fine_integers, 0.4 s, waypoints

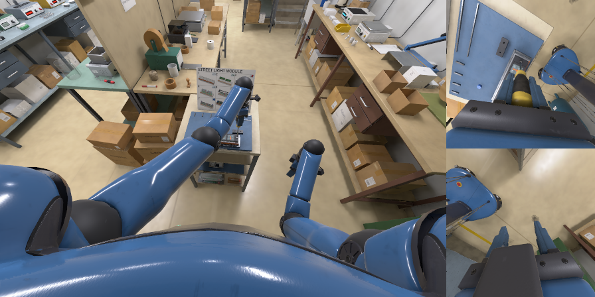R 466 -337 98, 0 0 -100, 83 -56 0, 56. L 678 -28 224, 0 0 -100, -96 -29 0, 30. Base. Camera 100 6 845, 53 5 -84, 9 -100 0
46647,-33697,9825,27745,14722,-23,5633,67821,-2831,22400,-25203,18719,64,2962,0,0,0

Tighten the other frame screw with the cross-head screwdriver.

46626,-33702,9829,27744,14722,-17,5633,67705,-2851,21882,-29681,10373,13,79,-6,-5,-2
